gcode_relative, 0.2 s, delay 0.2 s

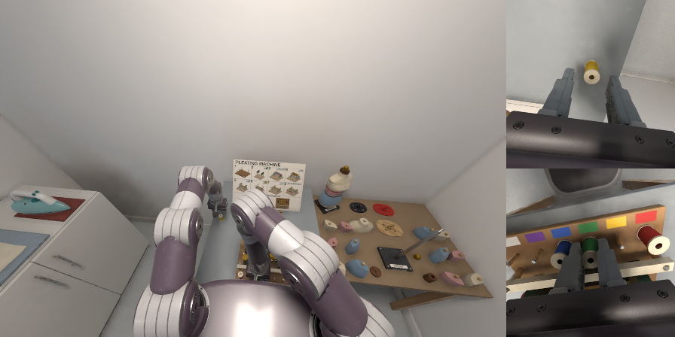R 234 9 53, 0 0 -100, 0 100 0, 21. L 517 245 68, -1 0 -100, 0 100 0, 43. Base. Camera 25 10 916, 72 7 -69, 10 -100 0

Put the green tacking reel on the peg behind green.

T1 G91 G1 X-0.2 Y-0.1 Z-0.9 A0.0 B0.0 C0.0 S10.0
